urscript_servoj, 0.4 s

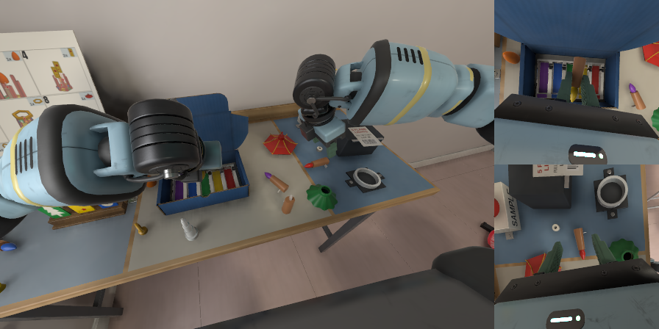R joints 135 42 -98 105 -100 110 141, 529 -292 84, 7 -46 -88, -99 -16 0, 56. L joints 115 22 -73 120 -126 105 83, 506 44 95, 55 -4 -84, -8 -100 -1, 18. Torso joints 296. Base. Camera 225 -15 394, 66 -12 -74, -19 -98 0
servoj([2.3606, 0.7371, -1.7099, 1.8378, -1.7374, 1.9129, 2.4567]) # right
rq_move(125) # right
servoj([2.0014, 0.3802, -1.2796, 2.1004, -2.1937, 1.8320, 1.4443]) # left
rq_move(213) # left
set_torso([0.296])
set_base([0.000, 0.000, 0.0000])

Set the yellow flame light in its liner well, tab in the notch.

servoj([2.3616, 0.7377, -1.7089, 1.8386, -1.7368, 1.9133, 2.4566]) # right
servoj([2.0877, 0.2730, -1.4957, 1.9851, -2.2368, 1.7619, 1.6969]) # left
rq_move(222) # left
set_base([0.000, 0.000, 0.0001])
